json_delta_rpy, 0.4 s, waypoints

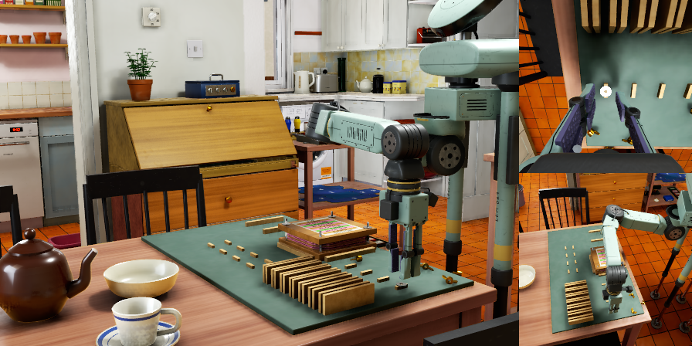R 500 459 809, 0 0 -100, 39 -92 0, 33. Base. Camera 946 1600 1199, -14 -98 -16, -99 15 -2

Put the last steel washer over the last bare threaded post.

{"arm": {"position": {"x": 0.6, "y": -1.5, "z": -23.2}, "rotation": {"roll": 0.1, "pitch": 0.0, "yaw": 0.1}}}
